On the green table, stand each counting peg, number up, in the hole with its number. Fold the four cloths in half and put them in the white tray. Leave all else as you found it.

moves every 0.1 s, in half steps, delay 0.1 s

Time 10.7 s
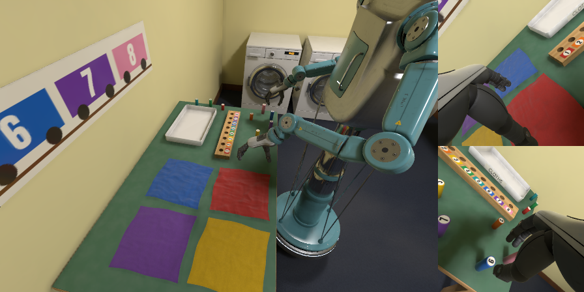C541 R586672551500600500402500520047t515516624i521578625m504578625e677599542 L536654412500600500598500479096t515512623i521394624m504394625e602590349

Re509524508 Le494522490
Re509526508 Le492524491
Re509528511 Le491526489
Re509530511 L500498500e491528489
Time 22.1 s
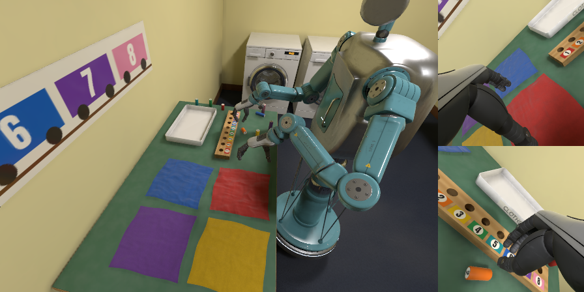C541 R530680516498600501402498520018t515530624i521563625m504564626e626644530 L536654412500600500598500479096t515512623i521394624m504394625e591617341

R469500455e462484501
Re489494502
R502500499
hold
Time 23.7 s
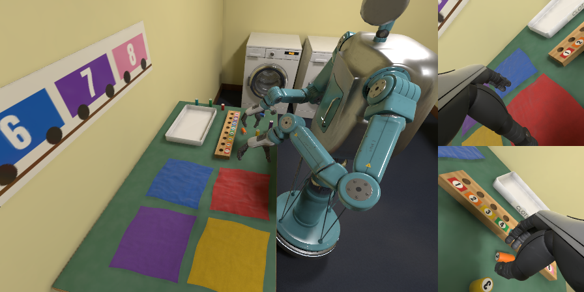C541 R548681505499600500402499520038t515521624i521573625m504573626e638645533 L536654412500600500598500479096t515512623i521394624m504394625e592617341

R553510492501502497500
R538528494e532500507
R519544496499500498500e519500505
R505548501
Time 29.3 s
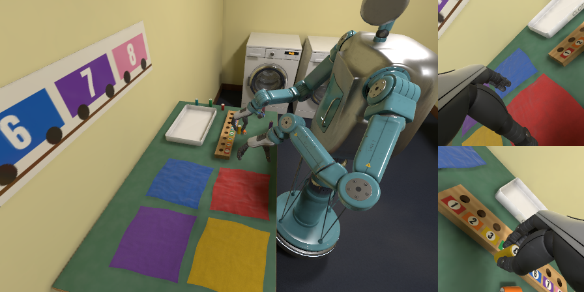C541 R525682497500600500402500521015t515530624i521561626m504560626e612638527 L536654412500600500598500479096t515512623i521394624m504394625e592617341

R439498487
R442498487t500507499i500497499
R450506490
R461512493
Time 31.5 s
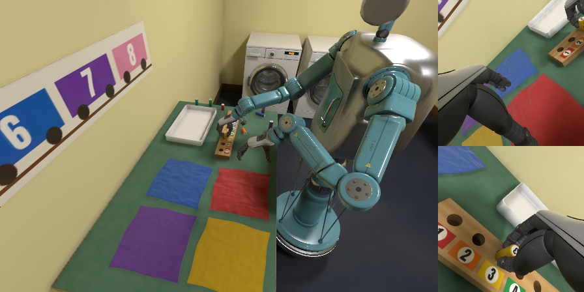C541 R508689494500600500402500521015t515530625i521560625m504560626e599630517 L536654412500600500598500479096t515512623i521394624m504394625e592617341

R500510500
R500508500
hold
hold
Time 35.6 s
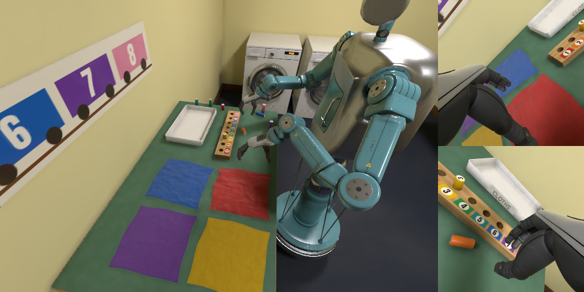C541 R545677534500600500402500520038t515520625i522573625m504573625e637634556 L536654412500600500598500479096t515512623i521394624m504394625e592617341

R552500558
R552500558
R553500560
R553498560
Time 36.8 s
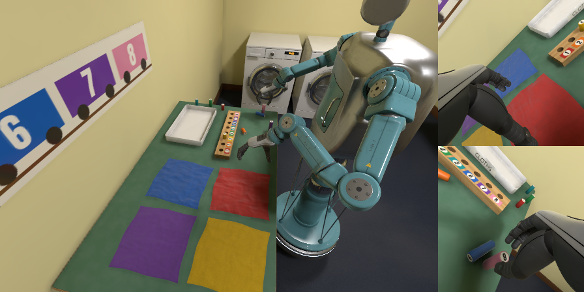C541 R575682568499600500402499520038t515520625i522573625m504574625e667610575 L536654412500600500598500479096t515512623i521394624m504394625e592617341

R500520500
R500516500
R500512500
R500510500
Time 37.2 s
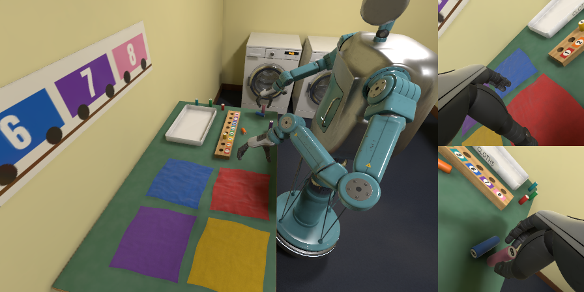C541 R575687569499600501402499520038t515520625i522573625m504573625e667613573 L536654412500600500598500479096t515512623i521394624m504394625e592617341

R499508498
hold
hold
R501500502
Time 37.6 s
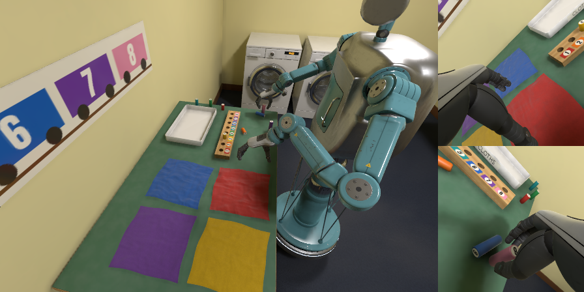C541 R575689569499600501402499520038t515520625i522573625m504573625e666614572 L536654412500600500598500479096t515512623i521394624m504394625e592617341

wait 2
Rt500505500i500497500m500498500
Rt500507500i500495500m500495500
Rt500507500i500495500
Rt500506499i500495500m500495500
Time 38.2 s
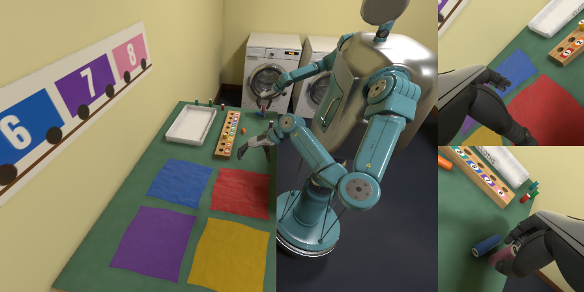C541 R575689569499600501402499520028t515526625i522569626m504570625e667614573 L536654412500600500598500479096t515512623i521394624m504394625e592617341

Rt500506500i500495500m500495500
Ri500495500m500495500
Rt500504500i500494500m500495500
Rt500505500i500494500m500495500
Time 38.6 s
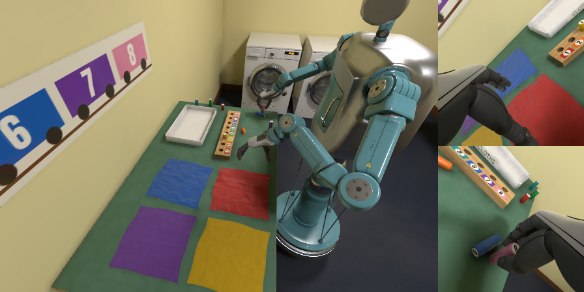C541 R575689569499600501402499520018t515531625i522564626m504564625e667614573 L536654412500600500598500479096t515512623i521394624m504394625e592617341

Rt500501500i500499500m500495500
Rt500505499i499498499m500500499
Rt500507497i499497498
Rt500506498m500501499
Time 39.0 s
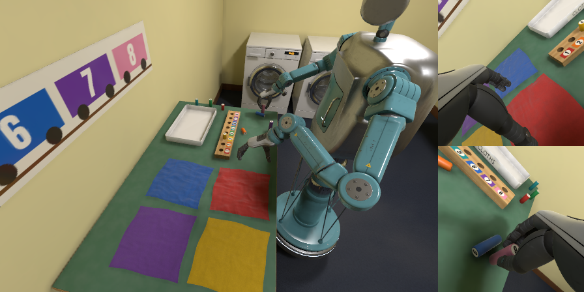C541 R575689569499600501402499520016t515531625i521562626m504563625e667614573 L536654412500600500598500479096t515512623i521394624m504394625e592617341

Ri500497499
Rt500504499m500498500
hold
R500498500
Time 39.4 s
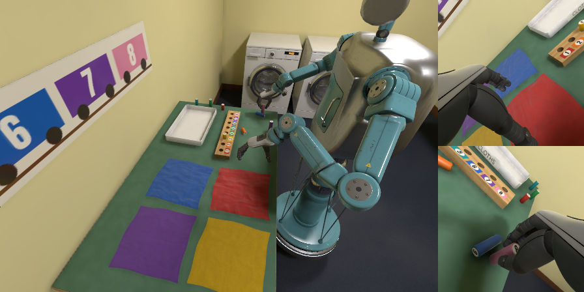C541 R575689569499600501402499520016t515532624i521563625m504564625e667614573 L536654412500600500598500479096t515512623i521394624m504394625e592617341

R500492500
R500482500
R497466499
R492454498e494468522
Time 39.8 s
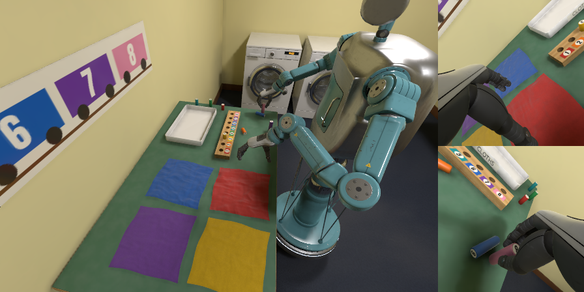C541 R575685569499600501402499520016t515532624i521563625m504564625e667612574 L536654412500600500598500479096t515512623i521394624m504394625e592617341

R468458493e476486514
R446472487e458518499
R432486486497500499500t501504499e448540486
R429494485m500498499e441544481
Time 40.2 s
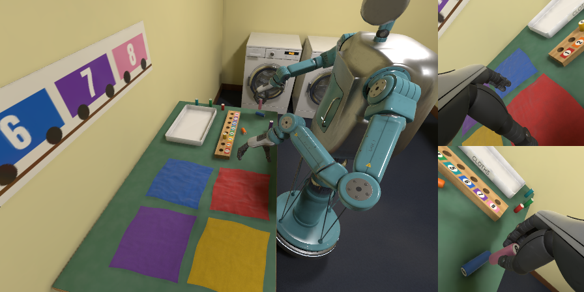C541 R567679567500600501402499520016t515532624i521563625m504564625e662611575 L536654412500600500598500479096t515512623i521394624m504394625e592617341

R426496485
R425496483
R427496482
R427496482t500505498i500496499
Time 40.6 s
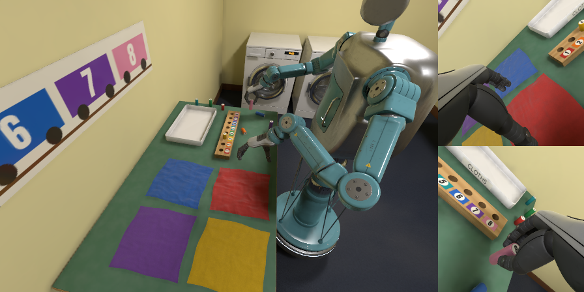C541 R551678563500600500402500520016t516532624i521563625m504563625e648620571 L536654412500600500598500479096t515512623i521394624m504394625e592617341

R427496482
R426496485500500500500t500505499
R426496485
R428496484
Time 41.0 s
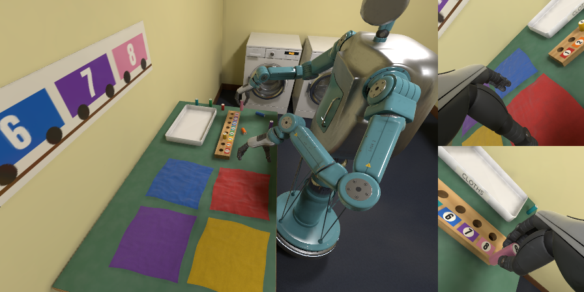C541 R535677560500600500402500520016t515532624i522562625m504563625e633625565 L536654412500600500598500479096t515512623i521394624m504394625e592617341

R438502485
R449510488
R469516495
R487516498
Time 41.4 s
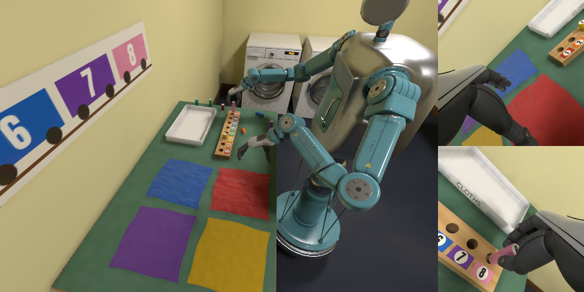C541 R523678557500600500402500520016t515532624i522562625m504563625e620626558 L536654412500600500598500479096t515512623i521394624m504394625e592617341

R497510499
hold
hold
hold
hold
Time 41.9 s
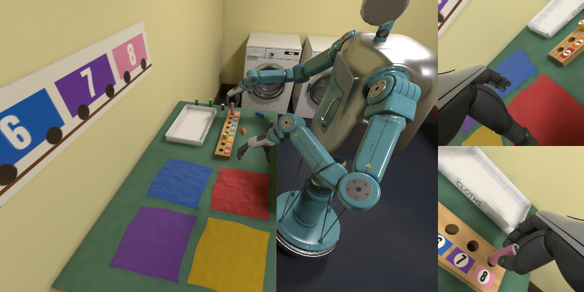C541 R522680557500600500402500520016t515532624i522562625m504563625e618626556 L536654412500600500598500479096t515512623i521394624m504394625e592617341

R501502502
R501504502501500502500
R500506500504500502500
R500504500504500502500
R502504499502500503500
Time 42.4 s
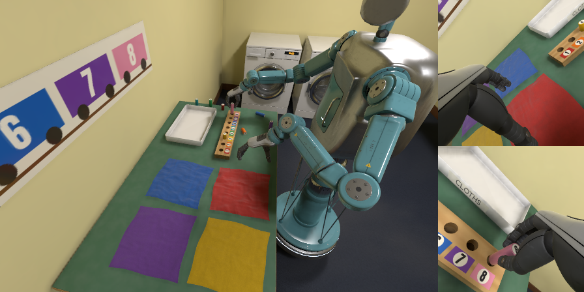C541 R522681557499600501402499520016t515532624i522562625m504563625e619627556 L536654412500600500598500479096t515512623i521394624m504394625e592617341

R502506499
R500508500501500502500
R500508500
R500510500
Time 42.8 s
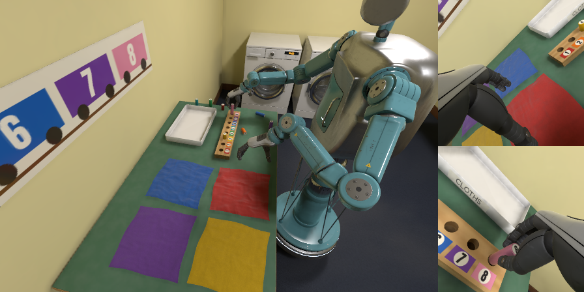C541 R522682557497600502402497520016t515532624i522562625m504563625e619627556 L536654412500600500598500479096t515512623i521394624m504394625e592617341

R500510500
R500510500
R499510498
R499510498
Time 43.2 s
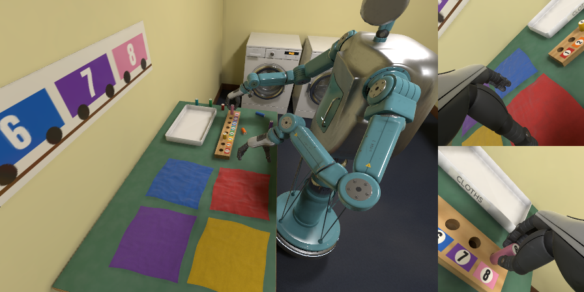C541 R522684557497600502402497520016t515532624i522562625m504563625e619628555 L536654412500600500598500479096t515512623i521394624m504394625e592617341

R500510500
R501510502
R500508500
R500506500
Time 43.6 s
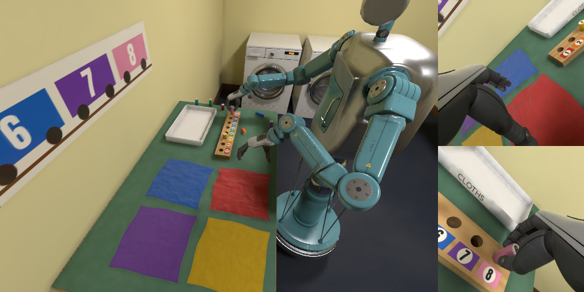C541 R522686557497600502402497520016t515532624i522562625m504563625e619628554 L536654412500600500598500479096t515512623i521394624m504394625e592617341

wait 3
Rt500503500i500498500
Rt500501500i500499500m500499500
Rt500499500i500501500m500501500
Rt500498500i500502500m500502500
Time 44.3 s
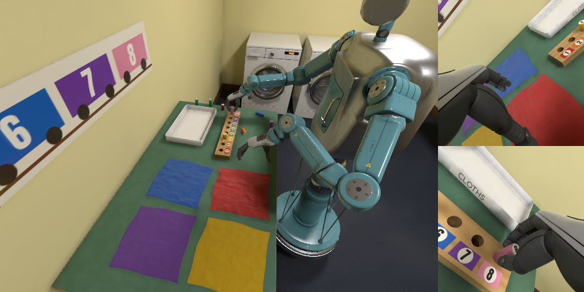C541 R522687557497600502402497520017t515531625i522562626m504563625e619628554 L536654412500600500598500479096t515512623i521394624m504394625e592617341

Rt500498500i500503500m500503500
Rt500497500i500503500m500503500
Rt500491500i500508500m500508500
hold
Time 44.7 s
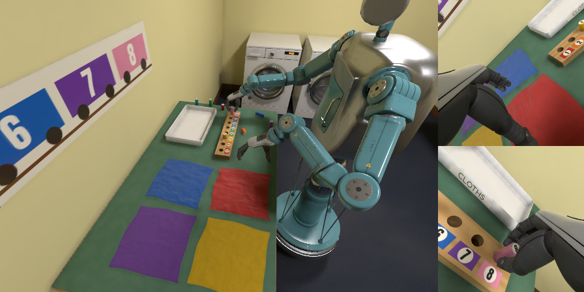C541 R522687557497600502402497520023t515528625i522566626m504567625e619628554 L536654412500600500598500479096t515512623i521394624m504394625e592617341

Ri499506500
hold
hold
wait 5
R500492500
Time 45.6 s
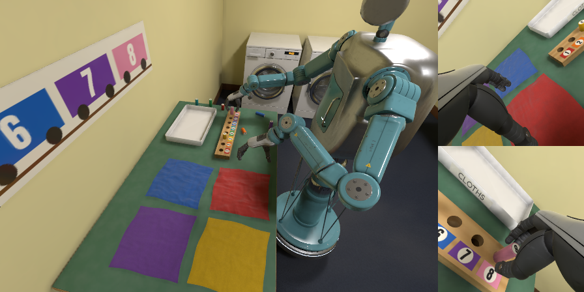C541 R522687557497600502402497520037t515521625i521573626m504573625e619628554 L536654412500600500598500479096t515512623i521394624m504394625e592617341

R500478500
R500458500
R504446500503498501500
R522458499505488501500
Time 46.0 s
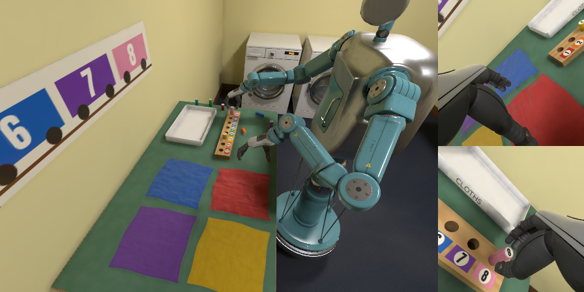C541 R522680557497600502402496520037t515521625i521573626m504573625e620628556 L536654412500600500598500479096t515512623i521394624m504394625e592617341

R541480499508476502500
R548498500510472501500
R548504500511472503500
R548506500509472504500
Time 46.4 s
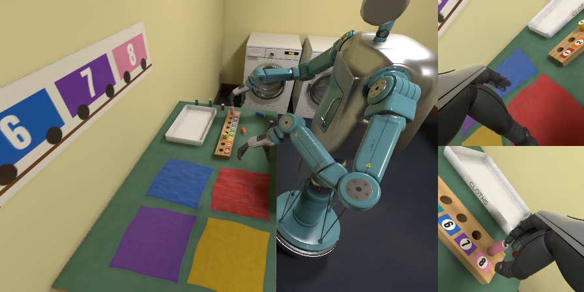C541 R532677557494599510400493501037t515521625i521573626m504573625e630625564 L536654412500600500598500479096t515512623i521394624m504394625e592617341

R550506499508472502500
R550506499510472501500
R550506499511472503500
R548506500511472503500
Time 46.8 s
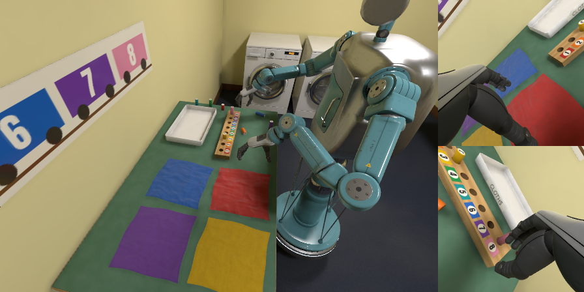C541 R542678557489598515403492479037t515521625i521573626m504573625e641621570 L536654412500600500598500479096t515512623i521394624m504394625e592617341

R548506500510470501500
R548506500508470502500
R548506500509472504500
R550506499511472503500
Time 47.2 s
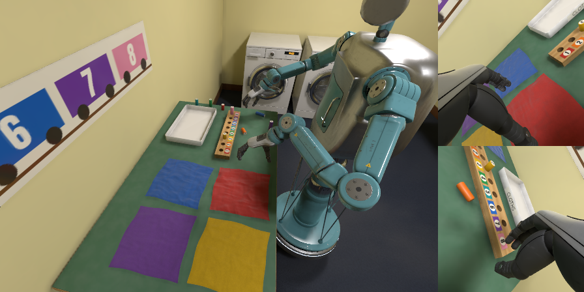C541 R551679557483597519409492460037t515521625i521573626m504573625e647615575 L536654412500600500598500479096t515512623i521394624m504394625e592617341

R550506499511472503500
R549508501510472501500
R548506500508472502500
R548506500511472503500
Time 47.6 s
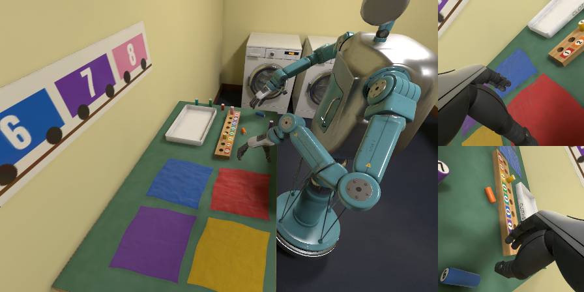C541 R563680557476594523421494439037t515521625i521573626m504573625e654604581 L536654412500600500598500479096t515512623i521394624m504394625e592617341

R550506499511472503500
R551508500510472501500
R547510501508472502500
R535524505508476502500
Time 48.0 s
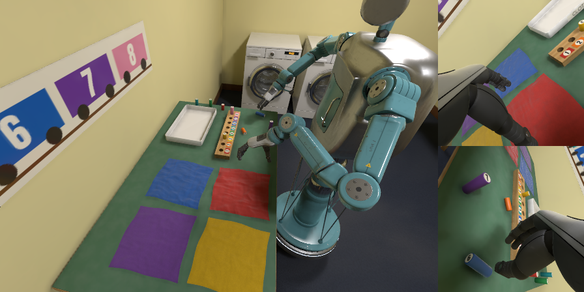C541 R574682557469592524435498424037t515521625i521573626m504573625e657594584 L536654412500600500598500479096t515512623i521394624m504394625e592617341

R519540510508480502500
R499552514
R484556516
R484544512
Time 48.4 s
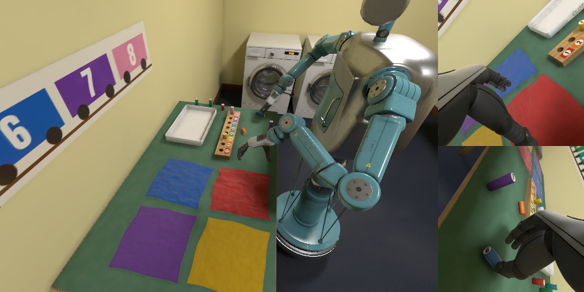C541 R575691559466591525442500418037t515521625i521573626m504573625e654596584 L536654412500600500598500479096t515512623i521394624m504394625e592617341

R491528508
R496518505
R500514500
R500512500
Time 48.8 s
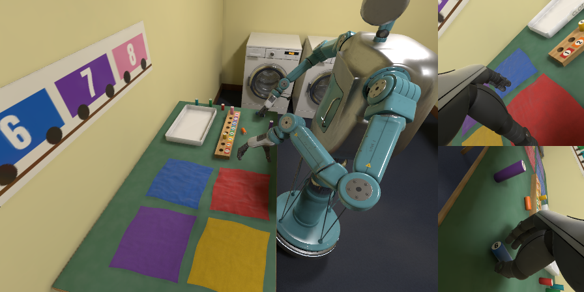C541 R573697561466591524442500418037t515521625i521573626m504573625e652603581 L536654412500600500598500479096t515512623i521394624m504394625e592617341

R500508500
R500504500
R501502502
hold
